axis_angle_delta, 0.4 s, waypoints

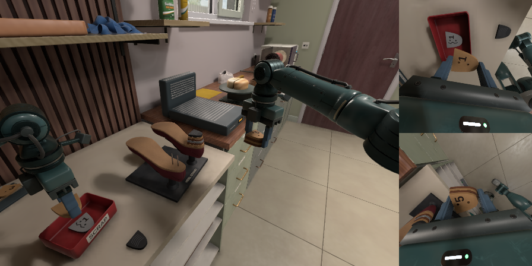R 611 -182 1009, -1 0 -100, -79 -61 0, 55. L 399 305 964, 0 0 -100, -60 -80 0, 57. Base. Head 0 30. Camera 120 0 1316, 87 0 -50, 0 -100 0

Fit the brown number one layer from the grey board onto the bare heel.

right position: 0.0 0.0 0.0; gripper: 4.9
left position: 1.9 -15.0 3.4; rotation: -0.01 0.01 -1.00 11.8; gripper: 4.9
base: 0.0 0.0 0.0
